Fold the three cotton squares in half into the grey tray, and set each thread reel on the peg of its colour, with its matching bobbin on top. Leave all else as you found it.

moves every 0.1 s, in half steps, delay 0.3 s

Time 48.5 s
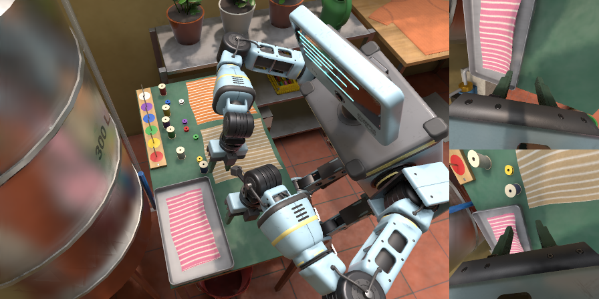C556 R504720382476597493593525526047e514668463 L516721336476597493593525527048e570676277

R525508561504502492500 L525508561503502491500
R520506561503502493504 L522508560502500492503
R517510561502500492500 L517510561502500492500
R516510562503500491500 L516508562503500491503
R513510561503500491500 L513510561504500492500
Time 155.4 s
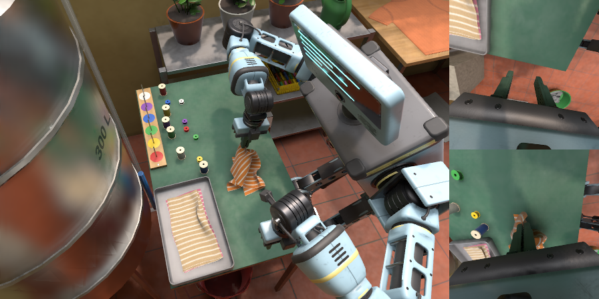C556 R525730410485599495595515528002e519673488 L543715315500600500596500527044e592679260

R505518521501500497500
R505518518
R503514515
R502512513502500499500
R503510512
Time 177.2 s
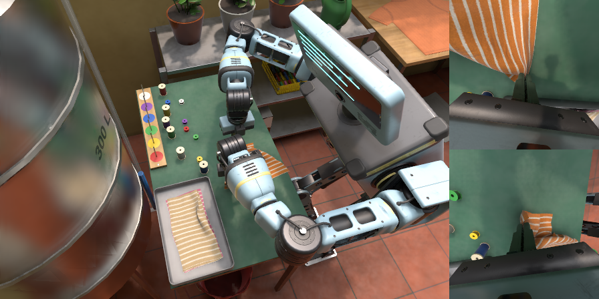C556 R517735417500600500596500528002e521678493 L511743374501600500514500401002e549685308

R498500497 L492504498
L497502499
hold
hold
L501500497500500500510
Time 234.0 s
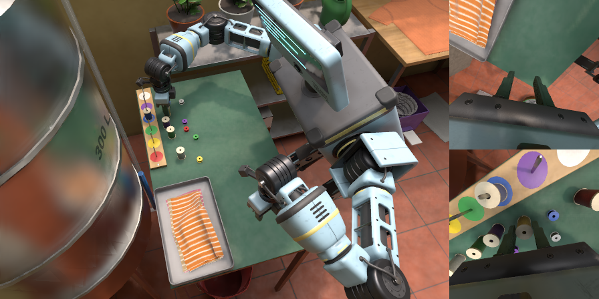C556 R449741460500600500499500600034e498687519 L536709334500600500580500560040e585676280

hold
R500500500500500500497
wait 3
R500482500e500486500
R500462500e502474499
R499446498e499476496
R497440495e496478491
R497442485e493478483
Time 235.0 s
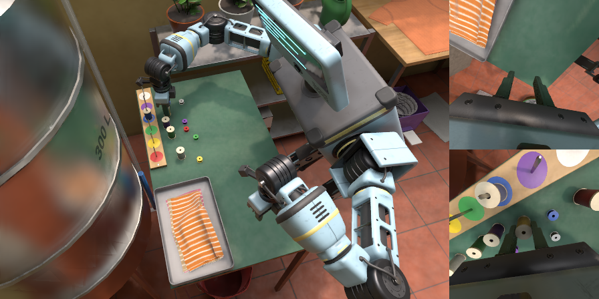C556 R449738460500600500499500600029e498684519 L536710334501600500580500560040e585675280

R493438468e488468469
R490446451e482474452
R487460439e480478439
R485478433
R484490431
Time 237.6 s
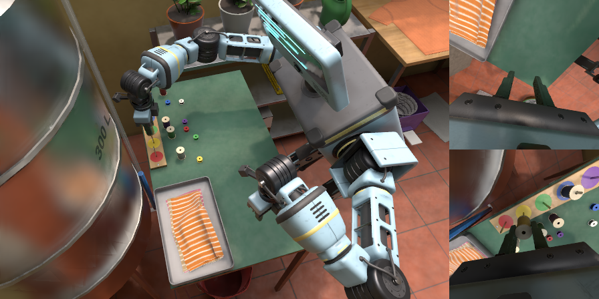C556 R441722422500600500498500600029e490677479 L536709334500600500580500560040e585676280

R500512500
R500512500
R500510500
R500510500
R500510500
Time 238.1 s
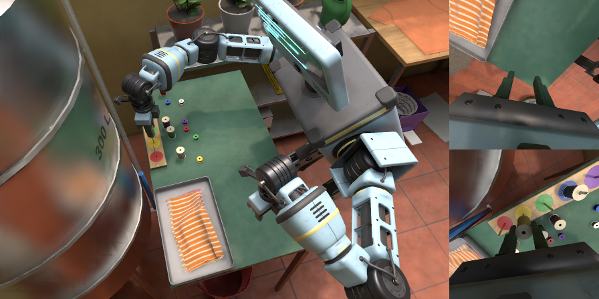C556 R441725422500600500498500600029e490679480 L536709334500600500580500560040e585676280

R500510500
R500510500
R500510500
R500510500
R500512500
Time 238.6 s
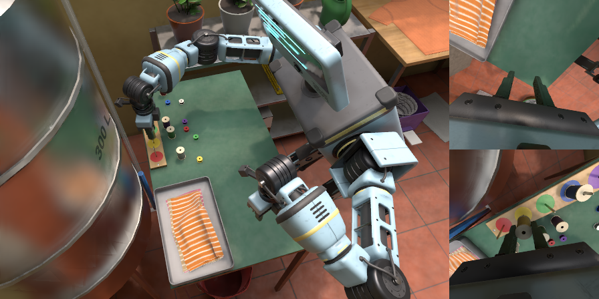C556 R441728422500600500498500600029e490680480 L536709334500600500580500560040e585676280

R500512500
R500510500
R500510500
R500510500
R500510500
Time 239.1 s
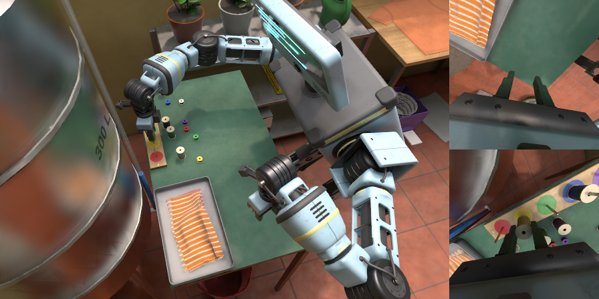C556 R441731422500600500499500600029e490682481 L536709334500600500580500560040e585676280

R500510500
R500510500
R500510500
R500512500
R500512500
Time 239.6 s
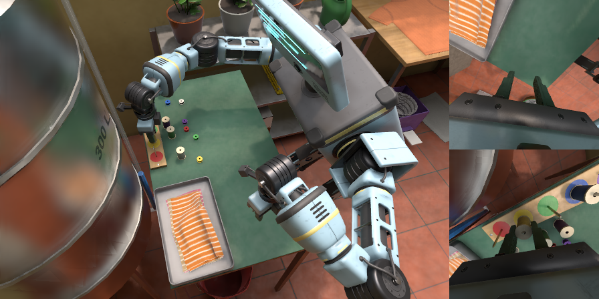C556 R441734422500600500499500600029e490683481 L536709334500600500580500560040e585676280

R500510500
R500510500
R500510500
R500510500
R500500500
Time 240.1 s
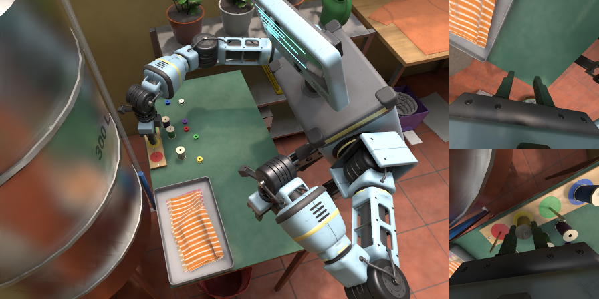C556 R441737422500600500499500600029e489685481 L536709334500600500580500560040e585676280

hold
hold
hold
hold
hold
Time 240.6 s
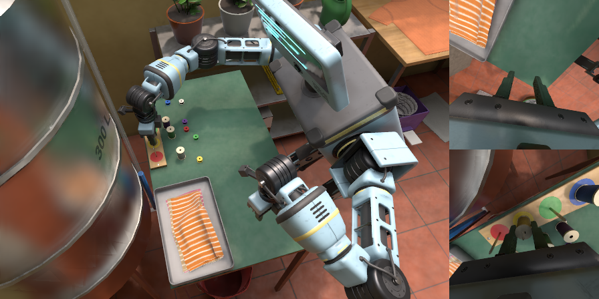C556 R441737422500600500499500600029e489685481 L536709334500600500580500560040e585676280

R500500500500500500511
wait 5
R500498500
R500486500
R500470500
R500456500
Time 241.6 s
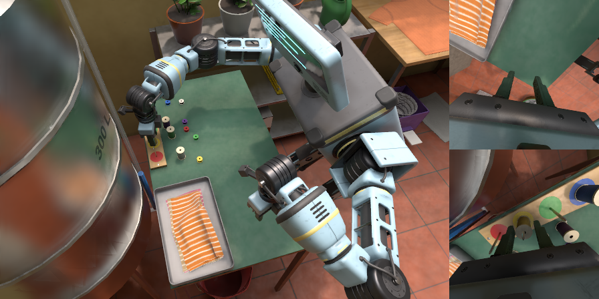C556 R441737422500600500499500600040e489685481 L536709334500600500580500560040e585676280

R499448498
R500460500
hold
hold
hold
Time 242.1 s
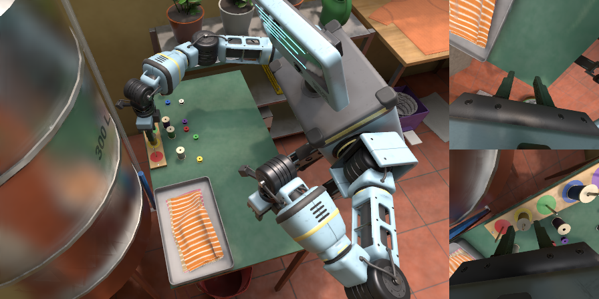C556 R441727422499600500498500600040e490680480 L536709334500600500580500560040e585676280

R500500500
R506500501
R519498504
R536498510
R549502522
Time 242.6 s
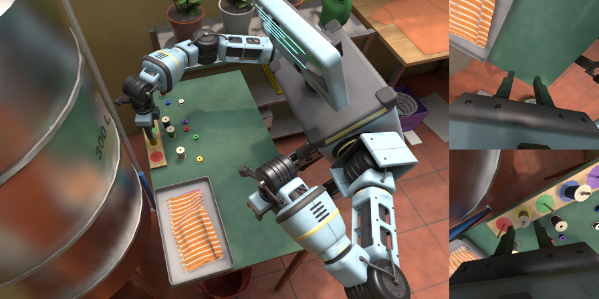C556 R441726422500600500498500600040e490680481 L536709334500600500580500560040e585676280

R551508533
R547516540
R539526539
R524536525
R510544510
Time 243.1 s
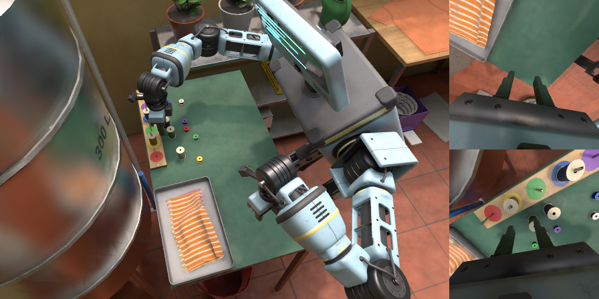C556 R453728429499600500499500600040e491681495 L536709334500600500580500560040e585676280

R501546502
R500542500
R500524500
hold
hold
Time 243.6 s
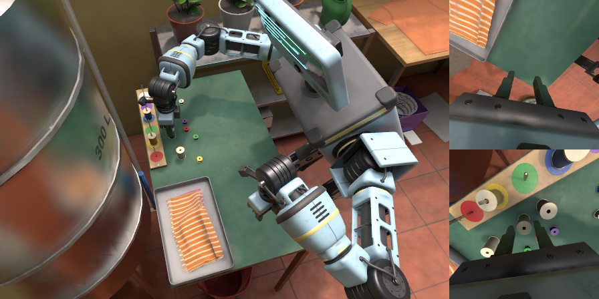C556 R456739432499600500499500600040e491686500 L536709334500600500580500560040e585676280

R500498500499500498497
hold
R500500500500500500497
hold
R500500500500498500497
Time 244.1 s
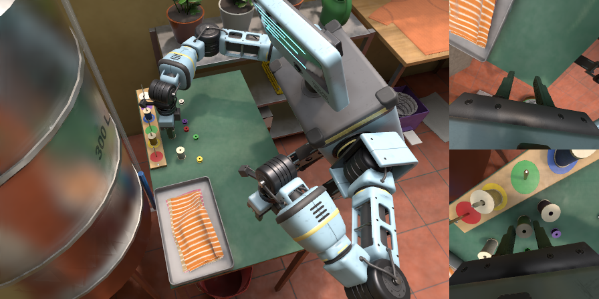C556 R456740432500600500499500600037e491687500 L536709334500600500580500560040e585676280

hold
R500500500500500500497
hold
R500500500500500500497
hold
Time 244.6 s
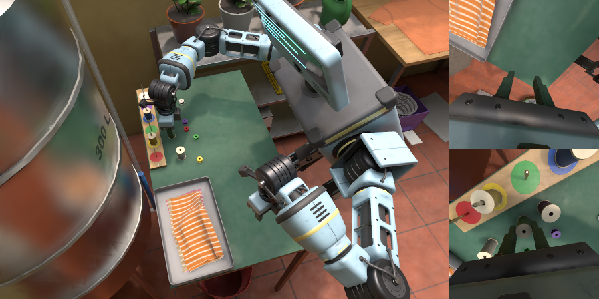C556 R456740432500600500498500600030e491687500 L536709334500600500580500560040e585676280

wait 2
R500482500
R500462500
R498446501
R496438501e502462496
R487432502e503462493
R476434504e502468489
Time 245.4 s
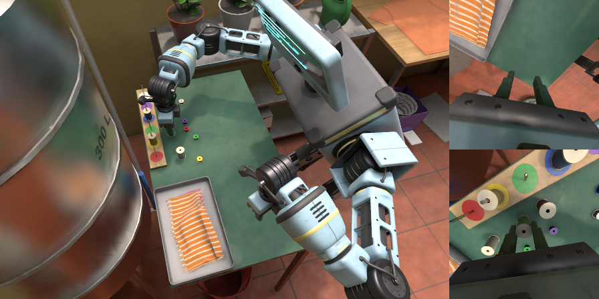C556 R456733432500600500498500600029e492684500 L536709334500600500580500560040e585676280

R467448508
R456466511
R449486513
R443498515501502502500
R444506514
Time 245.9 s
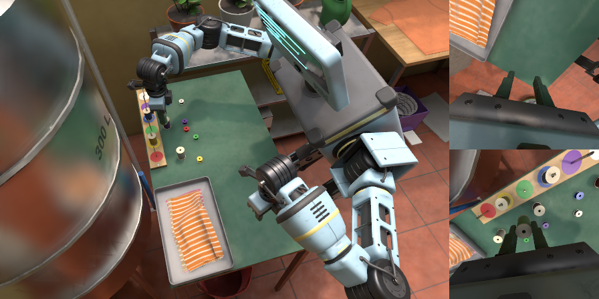C556 R449718434500600500498500600029e492676496 L536709334500600500580500560040e585676280

R455506512
R476504507
R492502503
hold
hold
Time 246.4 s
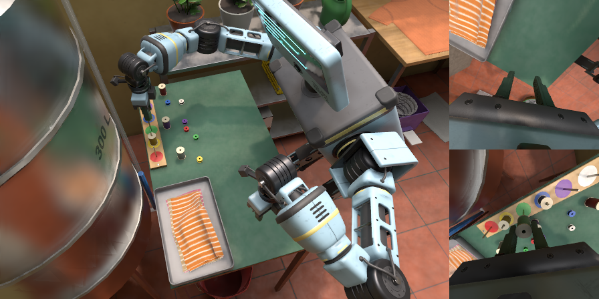C556 R437718437500600500499500600029e491676490 L536709334500600500580500560040e585676280

hold
R499502498
R499504498
R499508498500498500500
R499510498
R500510500
R500510500
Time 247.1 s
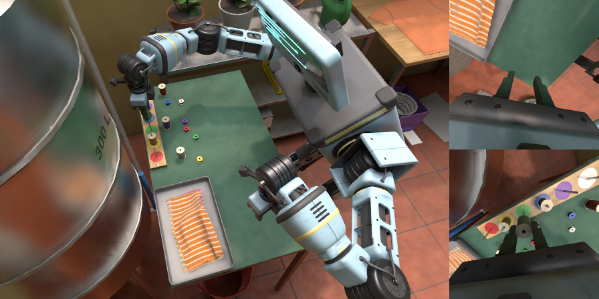C556 R436719437500600500498500600029e491676490 L536709334500600500580500560040e585676280

R498510501
R500510500
R500510500
R500512500
R500512500
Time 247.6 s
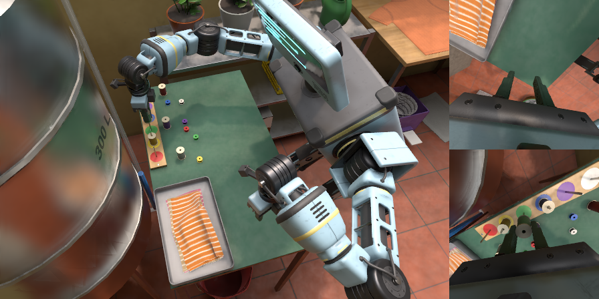C556 R436722437500600500498500600029e490678490 L536709334500600500580500560040e585676280

R500510500
R500510500
R500510500
R500510500
R500510500
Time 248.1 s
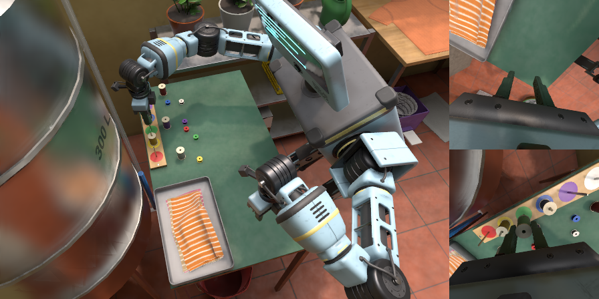C556 R436725437500600500498500600029e490679490 L536709334500600500580500560040e585676280

R500510500
R500512500
R500512500
R500510500
R500510500
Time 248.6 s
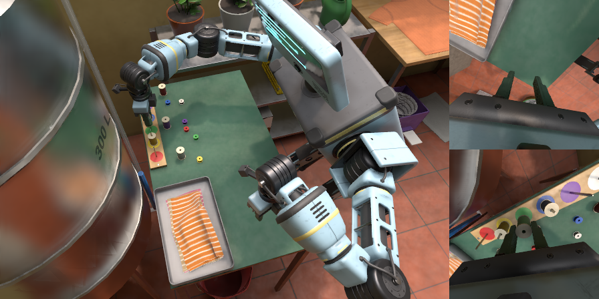C556 R436727437500600500498500600029e490681491 L536709334500600500580500560040e585676280

R500510500
R500510500
R500510500
R500510500
R500512500
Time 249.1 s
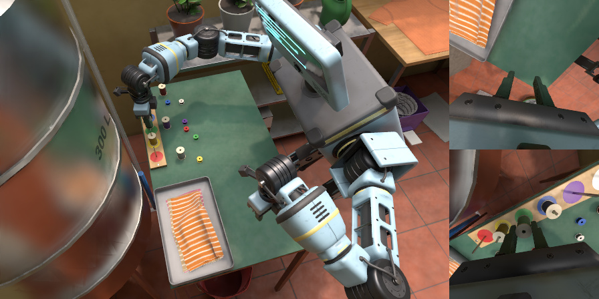C556 R436730437500600500498500600029e490682491 L536709334500600500580500560040e585676280

R502512499
R502510499
R500510500
R500510500
R500510500
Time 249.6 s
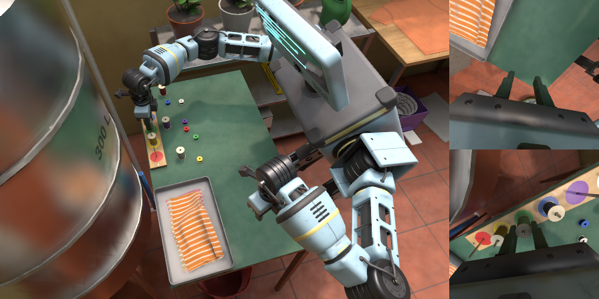C556 R436733437500600500498500600029e490684491 L536709334500600500580500560040e585676280

R500510500
R500510500
R500510500
R500500500
hold
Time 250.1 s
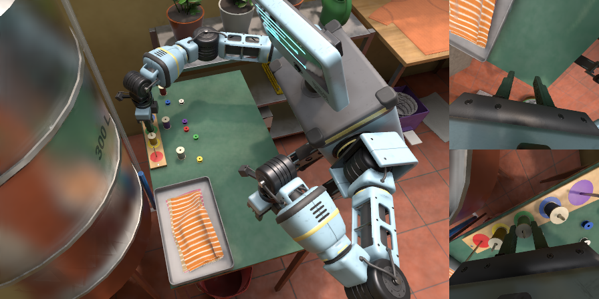C556 R436736437500600500498500600029e490685491 L536709334500600500580500560040e585676280

hold
hold
hold
hold
R500500500500500500512
hold
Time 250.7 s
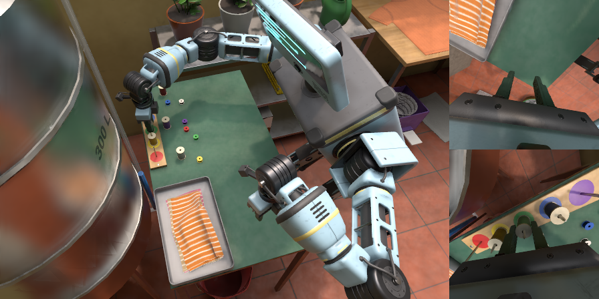C556 R436736437500600500498500600029e490685491 L536709334500600500580500560040e585676280

hold
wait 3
R500498500
R500488500
R500472500
R500458500
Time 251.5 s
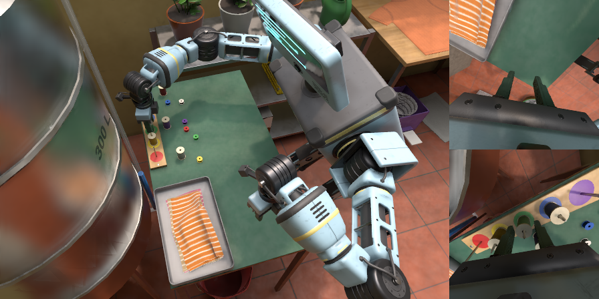C556 R436736437500600500498500600041e490685491 L536709334500600500580500560040e585676280

R500450500
R500462500
R500482500
hold
hold
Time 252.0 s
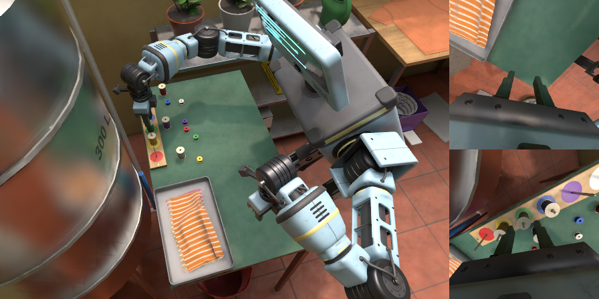C556 R436726437500600500498500600041e490680491 L536709334500600500580500560040e585676280

R503500501
R517500503
R532500507499502498500
R542504515
R549510522
R545522527
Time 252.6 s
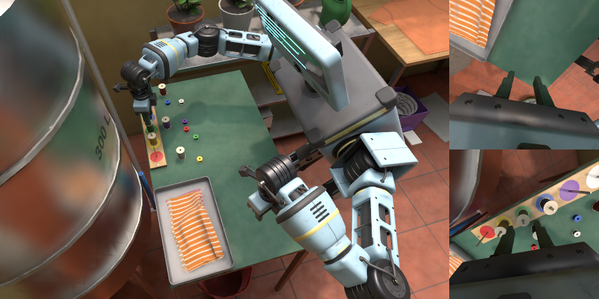C556 R439726437500600500498500600041e491680494 L536709334500600500580500560040e585676280

R538532527
R522542519
R507546507
R503546501
R502540499
